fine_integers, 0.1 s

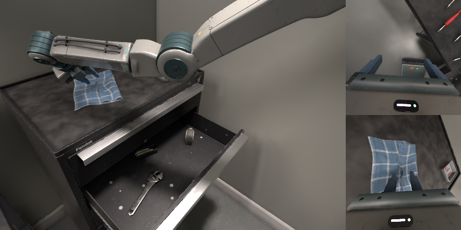R 672 -571 359, -28 -62 -74, -80 -27 53, 32. L 725 239 342, 0 0 -100, 0 -100 0, 110. Camera 435 113 715, -8 -78 -61, -100 7 5
67161,-57085,35863,20518,-12481,1193,3199,72486,23949,34171,-31400,3,45,11000

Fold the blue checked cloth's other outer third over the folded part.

68784,-55756,37369,21337,-13810,2827,3199,72438,23945,34215,-31404,1,17,11000
